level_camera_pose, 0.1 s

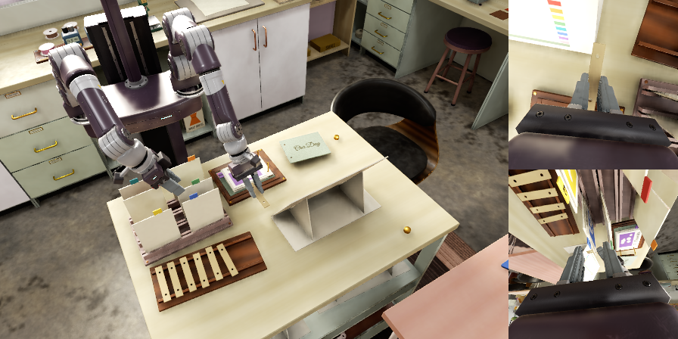R -263 780 676, 44 89 14, -40 5 92, 34. L -45 935 772, 32 88 -35, -86 12 -49, 19. Base. Camera 1011, -4 73 68, 100 6 0
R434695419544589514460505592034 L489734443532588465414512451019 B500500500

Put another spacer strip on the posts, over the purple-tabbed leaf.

L489734443532588465414512451000 B516475540
